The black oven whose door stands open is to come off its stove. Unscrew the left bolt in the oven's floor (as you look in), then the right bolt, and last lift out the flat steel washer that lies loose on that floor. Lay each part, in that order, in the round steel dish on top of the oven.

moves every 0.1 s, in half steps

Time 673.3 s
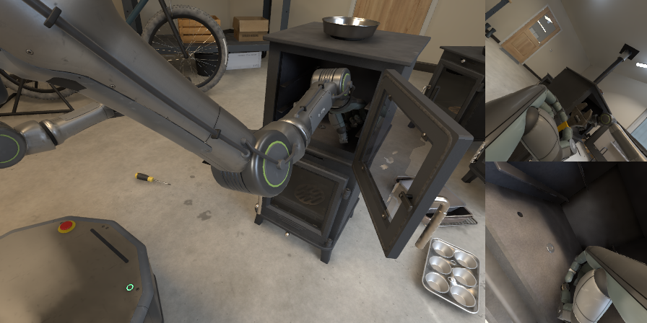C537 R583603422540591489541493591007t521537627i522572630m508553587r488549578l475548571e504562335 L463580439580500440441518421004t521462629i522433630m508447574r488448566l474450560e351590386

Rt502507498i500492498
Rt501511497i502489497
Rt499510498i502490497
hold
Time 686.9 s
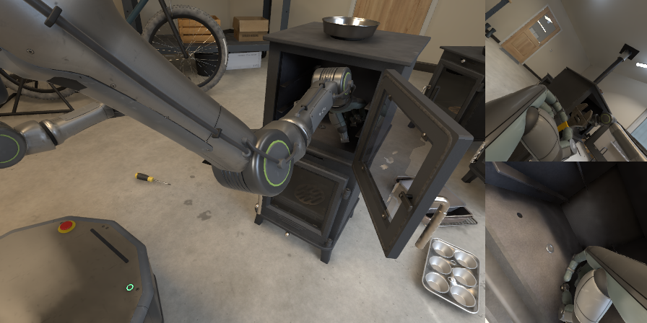C537 R583602422539591489541494591009t518536628i524573630m508553582r488549574l475548566e505562335 L463580440580500440441518421004t522462629i522433630m508447574r488448566l474450560e351590386

Rt503504499i498494499
Rt501510498i501490498
Rt500511498i501489497
Rt498509498
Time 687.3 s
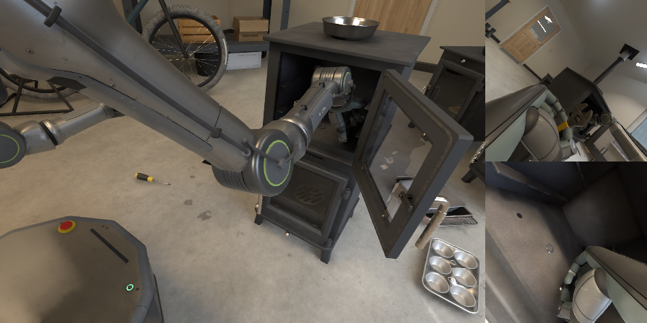C537 R583602422539591489541494591004t522539629i522568630m508553582r488549574l475548566e505562335 L463580439580500440441518421004t522462629i522433630m508447574r488448566l474450560e351590386

Ri501492496
Rt497509496i502492496
Rt497509496i503492496
Rt497510496i504491496
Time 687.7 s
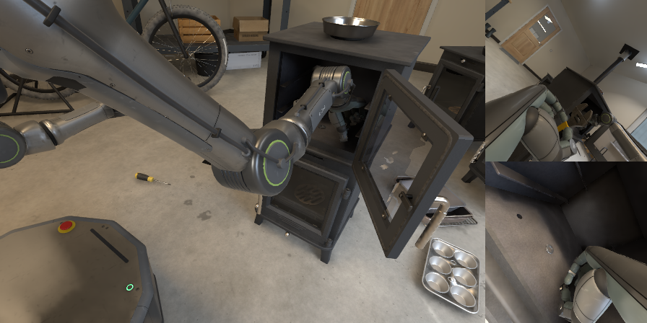C537 R583602423539591489541494591002t518541628i523567630m508553582r488549574l475548566e505562335 L463580439580500440441518421004t522462629i522433630m508447574r488448566l474450560e351590386

Rt497510497
Ri502491496
Rt499510496
Rt500510497
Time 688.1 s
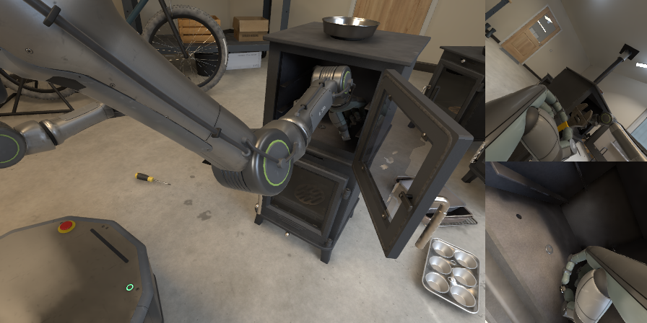C537 R583602423539591489541493591000t513543629i529564629m508553582r488549574l475548566e505562335 L463580439580500440441518421004t522462629i522433630m508447574r488448566l474450560e351590386

Rt496499500i503502501
Rt495497500i505504501
Rt497495500i504505501
Rt502495500i499507501
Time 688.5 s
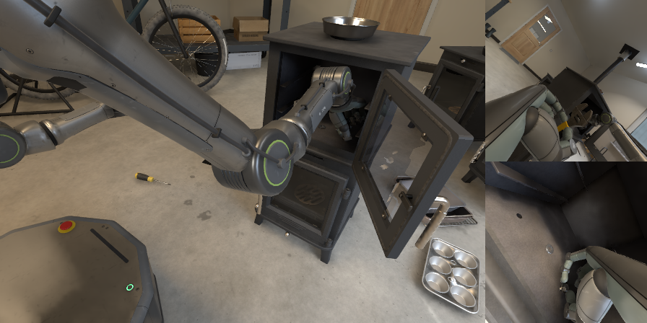C537 R583602422539591489541494591002t509541629i533567630m508553582r488549574l475548566e505562335 L463580440580500440441518421004t522462629i522433630m508447574r488448566l474450560e351590386

Rt508495500i492506500
Rt512496500i489504500 Lt500476486
Rt510498500
Rt505503499i496497499
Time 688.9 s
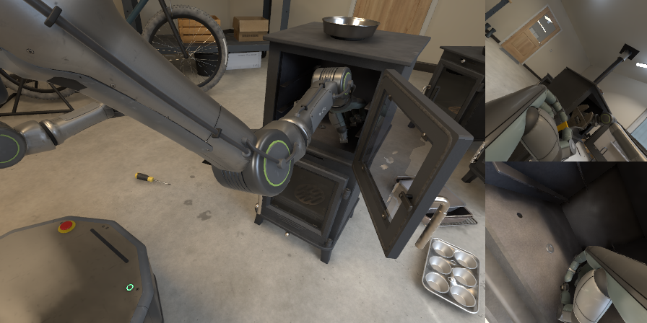C537 R583602422539591489541494591010t520536629i522573630m508553582r488549574l475548566e505562335 L463580439580500440441518421004t520462629i522433631m508447574r488448566l474450560e351590386

Rt502508498i500492498
Rt500511497i501489497
Rt499509497i502491497
Rt498509497
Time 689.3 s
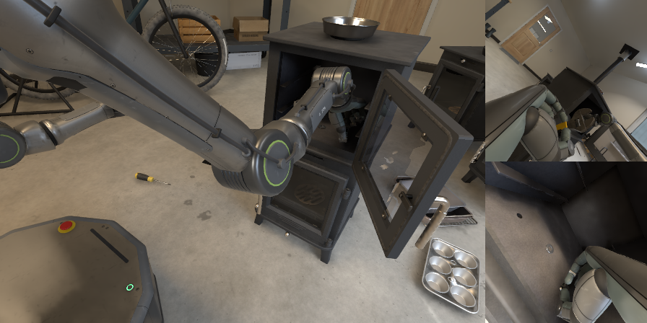C537 R583602422539591489541494591004t521539629i522568629m508553582r488549574l475548566e505562335 L463580439580500440441518421004t518461628i522432631m508447574r488448566l474450560e351590386

Rt497509496
Rt497510496i502492497
Rt497510496i503491497
Rt497511496
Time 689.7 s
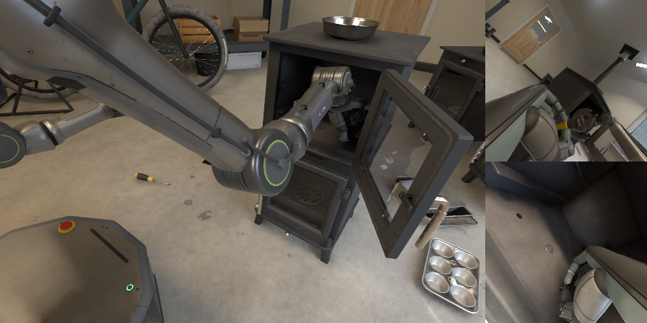C537 R583602422539591489541494591003t518539629i524567630m508553582r488549574l475548566e505562335 L463580439580500440441518421004t518461628i522432631m508447574r488448566l474450560e351590386

Rt497512495i502491496
Rt498511496i501491496
Lt505477487i506524481
Rt497501500i503500500
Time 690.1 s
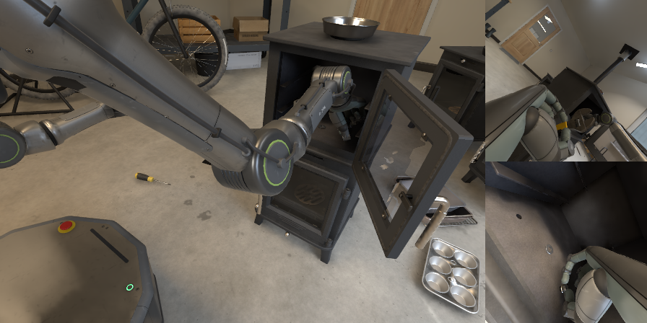C537 R583602423539591489541493591000t512543629i529564629m508553582r488549574l475548566e505562335 L463580440580500440441518421004t518461628i522432631m508447574r488448566l474450560e351590386

Rt496498500i504503501
Rt496496500i504505501
Rt500495500i501506501
Rt506495500i494506500
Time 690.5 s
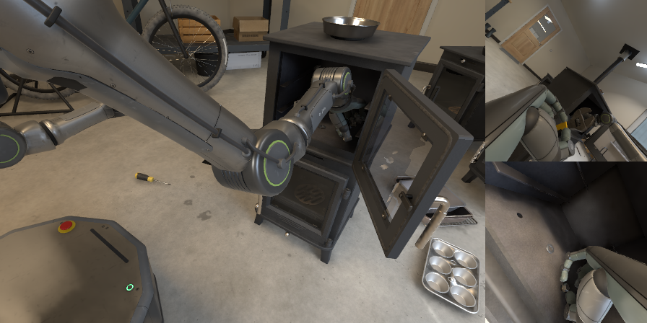C537 R583602422539591489541494591003t508540629i533568630m508553582r488549574l475548566e505562335 L463580440580500440441517421004t518461628i522433631m508447574r488448566l474450560e351590386

Rt511496500i489505500
Rt511497500i490503500
Rt507501499i495499499
Rt503506498i499493498
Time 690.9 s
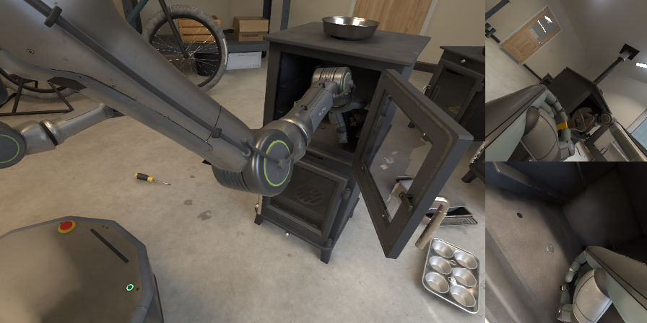C537 R583602422539591489541494591009t521536628i522573630m508553582r488549574l475548566e505562335 L463580440580500440441518421004t518461628i522433631m508447574r488448566l474450560e351590386

Rt501510497i501489497
Rt499509498i502490497
hold
Rt498509497
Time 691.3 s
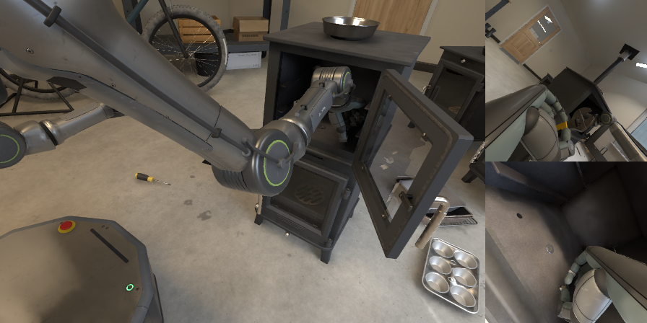C537 R583602423539591489541494591004t521539629i522568629m508553582r488549574l475548566e505562335 L463580439580500440441518421004t518461628i522433631m508447574r488448566l474450560e351590386

Rt498510496i502492497 Lt506476487
Rt497510496
Rt497511496i503492497
Rt497512496i503491497
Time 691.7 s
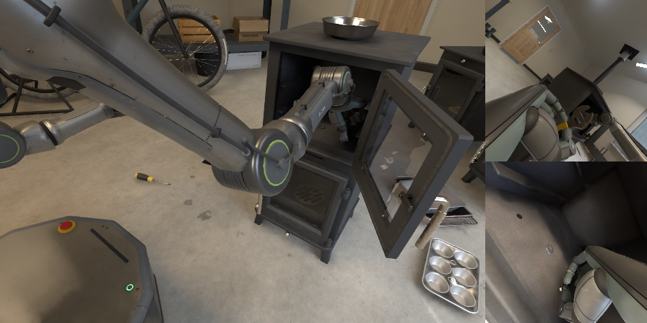C537 R583602423539591489541494591002t518540629i525567630m508553582r488549574l475548566e505562335 L463580439580500440441518421004t521462629i522433631m508447574r488448566l474450560e351590386

Rt498512496
Rt499510497
Rt496501500i502500500
Rt495498500i503502500
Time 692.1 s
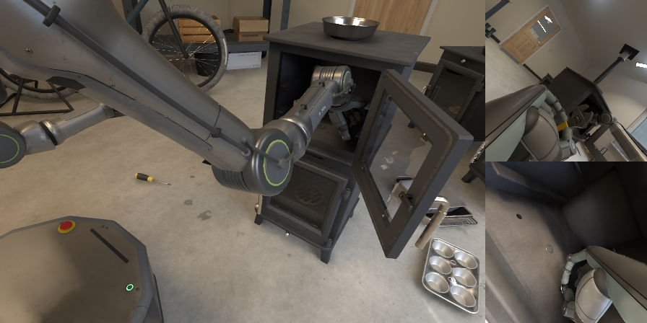C537 R583601423539591489541494591000t512543629i530564629m508553582r488549574l475548566e505562335 L463580439580500440441518421004t521462629i522433631m508447574r488448566l474450560e351590386

Rt495496500i505504501
Rt498495500i502506501
Rt504496500i498507502
Rt510496500i491506500
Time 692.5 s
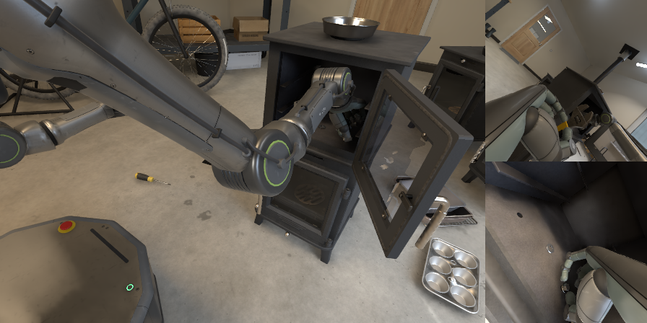C537 R583602422539591489541494591005t510539628i532570630m508553582r488549574l475548566e505562335 L463580440580500440441517421004t521462629i522433631m508447574r488448566l474450560e351590386

Rt512497500i489504500
Rt509499500i493500500
Rt504503499i497495499
Rt501509497i500490497
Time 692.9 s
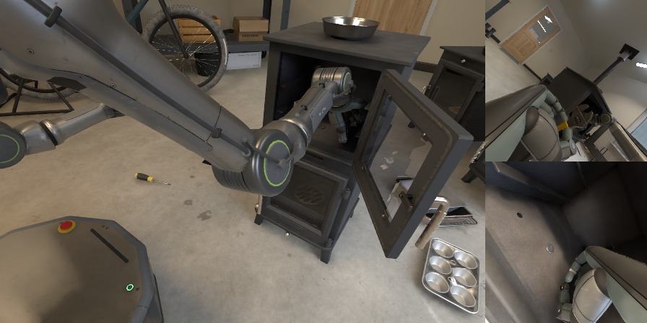C537 R583602422539591489541494591008t522537628i522571630m508553582r488549574l475548566e505562335 L463580440580500440441518421004t521462629i522433631m508447574r488448566l474450560e351590386

Rt500511497i501489497
Rt499509498i502491497
Rt498509497
Rt497510496
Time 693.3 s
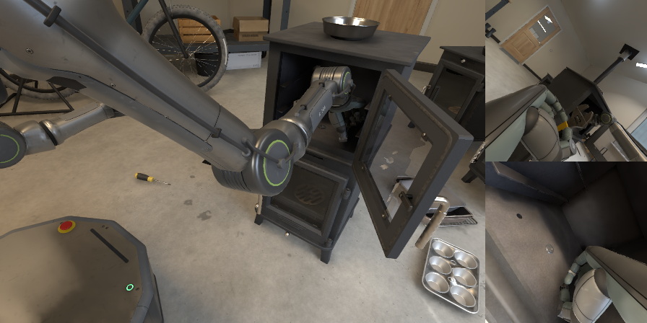C537 R583602423539591489541494591004t520539630i522568630m508553582r488549574l475548566e505562335 L463580439580500440441518421004t521462629i522433631m508447574r488448566l474450560e351590386

Rt497510495i502492496
Rt497511495i503492496
Rt497511495i503491496
Rt498512496
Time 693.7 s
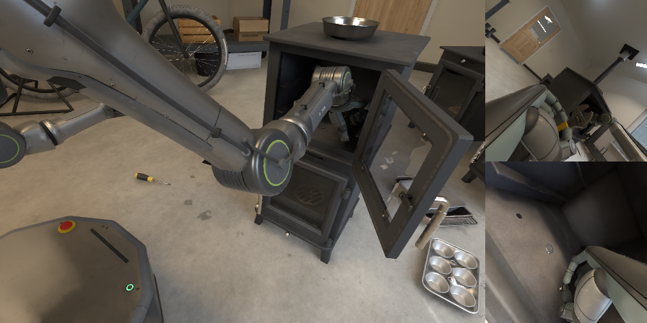C537 R583602423539591489541494591002t516540630i526567629m508553582r488549574l475548566e505562335 L463580439580500440441518421004t521462629i522433630m508447574r488448566l474450560e351590386

Rt499512496i501491497
hold
Rt496502498i504500501
Rt495499498i504504501
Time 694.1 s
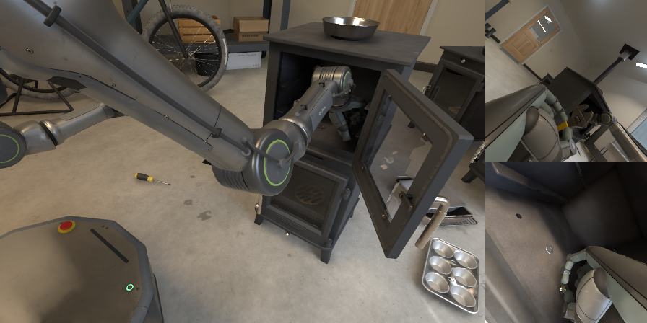C537 R583602423539591489541494591000t511541630i530564629m508553582r488549574l475548566e505562335 L463580439580500440441518421004t521462629i522433630m508447574r488448566l474450560e351590386

Rt496498498
Rt501495500i499507502
Rt508496500i493506501
Rt512496500i489505500
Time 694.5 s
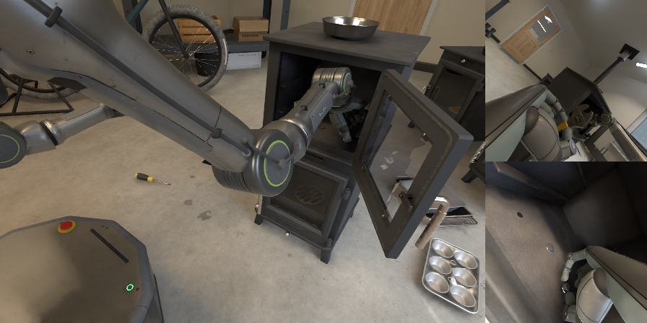C537 R583602422539591489541494591006t511538628i530571630m508553582r488549574l475548566e505562335 L463580440580500440441518421004t521462629i522433630m508447574r488448566l474450560e351590386

Rt510498500i491502500
Rt506501499i496497499
Rt503507498i500492498
Rt501511497i502489497
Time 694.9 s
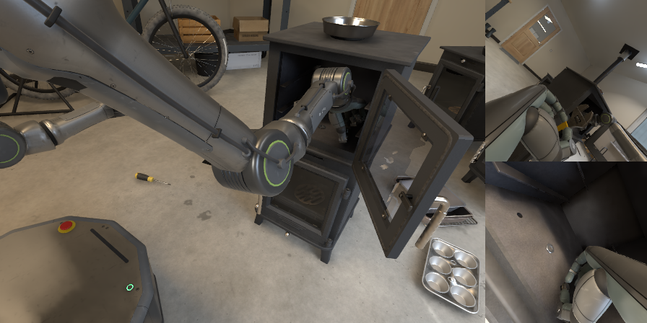C537 R583602422539591489541494591005t522538628i522570629m508553582r488549574l475548566e505562335 L463580439580500440441518421004t521462629i522433630m508447574r488448566l474450560e351590386

Rt499509498i502491497
Rt498509497
Rt497509497
Rt497510496i502491495
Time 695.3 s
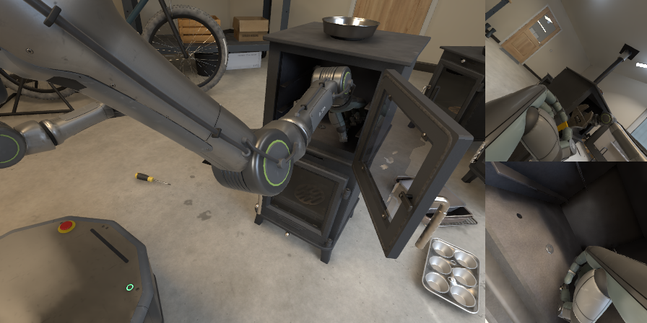C537 R583602423539591489541494591004t520539629i523569630m508553582r488549574l475548566e505562335 L463580439580500440441518421004t521462629i522433630m508447574r488448566l474450560e351590386

Rt497510496
Rt498511496i503490496
Rt498512496
Rt499512495i502491497
